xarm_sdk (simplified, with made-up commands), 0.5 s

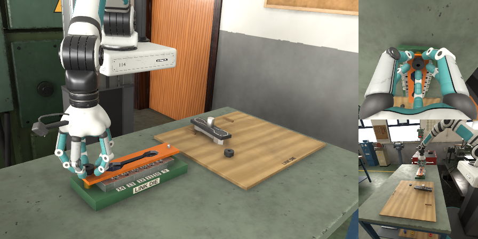R 549 -390 79, 0 0 -100, -64 76 0, 39, tips 0 -28 146, 26 -8 146, 16 22 147, -16 22 146, -27 -9 146. Base. Camera 1150 -684 457, -68 64 -36, 67 74 6
arm.set_servo_cartesian([548.6, -389.9, 79.2, 180.0, 0.1, -139.9])
arm.set_gripper_position(210)
arm.move_thumb(0.0, -27.7, 146.4)
arm.move_index(25.9, -8.5, 146.1)
arm.move_middle(16.2, 22.0, 146.7)
arm.move_ring(-16.0, 22.3, 146.4)
arm.move_little(-26.6, -8.5, 146.4)
base.move(0.0, 0.0, 0.0)

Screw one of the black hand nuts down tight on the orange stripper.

arm.set_servo_cartesian([548.2, -389.3, 78.9, 179.8, 0.0, -159.0])
arm.set_gripper_position(132)
arm.move_thumb(0.0, -20.3, 146.5)
arm.move_index(20.6, -7.2, 146.1)
arm.move_middle(11.8, 16.4, 146.8)
arm.move_ring(-12.2, 16.6, 146.5)
arm.move_little(-20.0, -6.1, 146.5)
base.move(-0.2, 0.1, 0.0)
